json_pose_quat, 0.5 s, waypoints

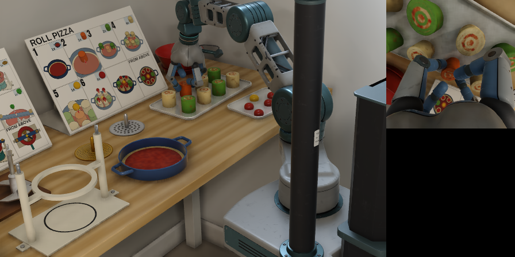R 727 -189 47, 21 -3 -98, 17 98 0, 31, tips 0 -25 157, 21 0 125, 0 26 158, -21 0 125. Camera -734 979 812, 70 -57 -44, -65 -76 -5
{"arm": {"position": [0.727, -0.189, 0.047], "rotation": [0.106, 0.086, 0.991, -0.008], "gripper": 0.031, "thumb": [0.000, -0.025, 0.157], "index": [0.021, 0.000, 0.125], "middle": [0.000, 0.026, 0.158], "ring": [-0.021, 0.000, 0.125]}}

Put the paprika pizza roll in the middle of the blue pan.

{"arm": {"position": [0.696, -0.151, 0.108], "rotation": [0.106, 0.082, 0.991, -0.012], "gripper": 0.015, "thumb": [0.000, -0.018, 0.155], "middle": [0.000, 0.012, 0.152]}}
